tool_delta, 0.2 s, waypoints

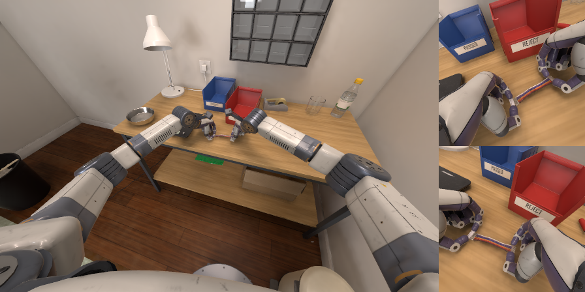R 62 501 553, -38 92 2, 18 5 98, 7, tips 17 31 107, 18 61 109, 6 45 63, -10 43 56, -22 42 51. L -29 510 569, 36 93 -11, -30 0 -95, 8, tips 18 -31 107, 18 -61 108, 6 -45 63, -10 -42 56, -22 -42 52. Head 8 46. Camera 1247, 0 71 70, 100 0 0

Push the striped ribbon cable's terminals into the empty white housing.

R500501501500500502493t500506497i502491495m500500500r500500500l500500500 L499500502500500500492t500490495i502511494m500500501r500500500l500500500
